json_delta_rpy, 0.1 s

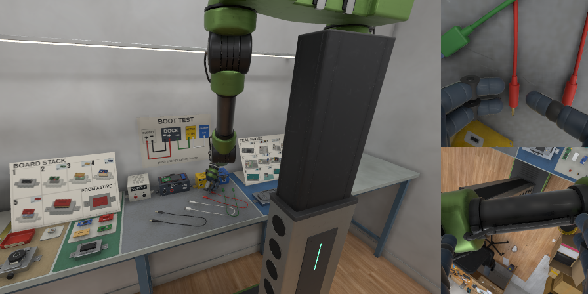R 170 -383 1563, -20 37 -91, 40 -82 -42, 126, tips 0 -75 146, 12 74 147, -12 74 147. L 453 136 861, 0 4 -100, -63 78 3, 21, tips 0 20 130, 12 -18 131, -12 -18 131. Base. Camera -509 480 1525, 87 -36 -35, -37 -93 2

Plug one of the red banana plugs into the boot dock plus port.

{"left": {"position": {"x": 0.2, "y": -0.2, "z": -2.1}}}
